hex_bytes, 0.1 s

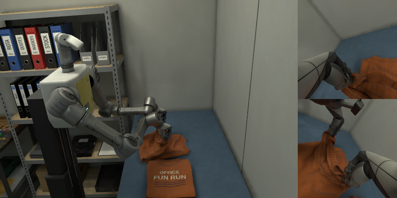R 44 924 1442, 0 100 0, 71 0 71, 0, tips 17 42 135, 24 58 136, 7 58 135, -11 53 132. L 40 925 1670, -1 100 0, -71 0 -70, 1, tips 17 -39 135, 26 -55 136, 5 -57 136, -11 -52 132. Base. Camera 1077, -3 40 92, 100 7 0

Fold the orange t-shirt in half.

7BA7B97FF7FF80082EFFF8008008008008008008008008008008008008688287FB8007FE834FFF80080080080080080080080080080080080082480082D
